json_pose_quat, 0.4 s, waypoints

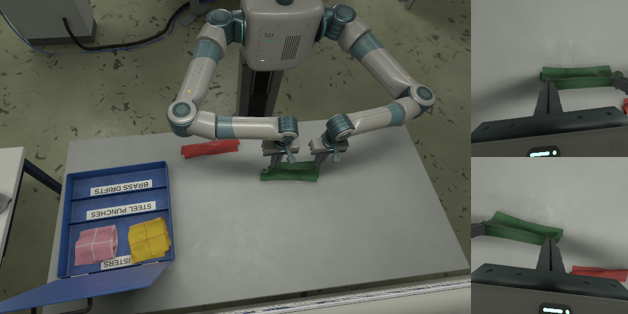R 552 -66 999, 1 0 -100, 0 -100 0, 2. L 565 110 1001, 1 0 -100, 0 -100 0, 2. Base. Camera 1030 -316 2045, -45 8 -89, 11 99 4
{"right": {"position": [0.552, -0.066, 0.999], "rotation": [0.000, 1.000, 0.002, 0.003], "gripper": 0.002}, "left": {"position": [0.565, 0.110, 1.001], "rotation": [0.000, -1.000, -0.001, -0.007], "gripper": 0.002}, "base": [0.000, 0.000, 0.000]}

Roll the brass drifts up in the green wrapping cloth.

{"right": {"position": [0.516, -0.063, 0.987], "rotation": [0.000, 1.000, 0.002, 0.029], "gripper": 0.000}, "left": {"position": [0.527, 0.112, 0.987], "rotation": [0.001, -0.999, 0.000, -0.033], "gripper": 0.000}}
